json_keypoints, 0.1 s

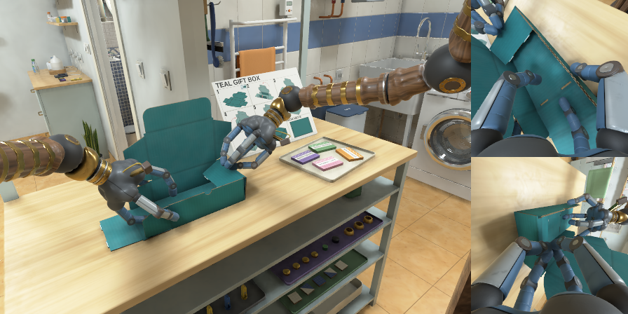R 617 -102 950, 3 83 -56, 72 37 58, 2, tips 0 -5 173, 13 3 177, 2 17 179, -8 7 174. L 619 117 908, -2 -69 -73, -100 3 -1, 145, tips 0 68 179, 35 0 179, 0 -96 181, -43 0 179. Base. Camera -67 329 1377, 75 -49 -44, -57 -82 -4
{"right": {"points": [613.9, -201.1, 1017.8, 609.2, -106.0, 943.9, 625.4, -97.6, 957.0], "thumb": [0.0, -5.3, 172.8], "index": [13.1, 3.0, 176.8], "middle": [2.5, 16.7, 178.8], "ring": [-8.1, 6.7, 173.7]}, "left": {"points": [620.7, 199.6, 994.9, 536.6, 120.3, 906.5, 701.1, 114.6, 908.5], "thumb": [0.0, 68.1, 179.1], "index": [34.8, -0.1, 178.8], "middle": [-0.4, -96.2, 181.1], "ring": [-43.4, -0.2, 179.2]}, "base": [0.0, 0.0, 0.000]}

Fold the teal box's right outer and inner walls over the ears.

{"right": {"points": [616.5, -200.0, 1003.6, 610.8, -105.9, 928.4, 627.5, -97.0, 941.8], "thumb": [0.0, -11.9, 176.8], "index": [10.8, -0.3, 175.8], "middle": [0.1, 10.8, 175.6], "ring": [-10.7, 1.5, 176.1]}, "left": {"points": [621.7, 200.3, 990.0, 544.3, 119.0, 904.0, 694.0, 114.3, 904.0], "thumb": [0.0, 58.3, 176.8], "index": [35.0, -0.1, 179.1], "middle": [0.4, -87.7, 182.7], "ring": [-56.6, 4.4, 181.2]}, "base": [0.0, 0.0, 0.001]}
